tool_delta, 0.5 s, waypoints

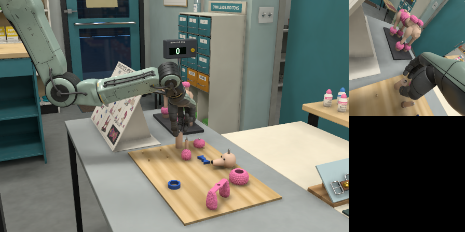R 19 467 1243, 0 100 0, 43 0 90, 36, tips 19 29 149, 30 84 150, 8 84 150, -13 49 80. Camera 1327, 0 32 95, 100 0 0

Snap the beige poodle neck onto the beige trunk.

R500500523500500500499t500500500i500500500m500500500r500500499
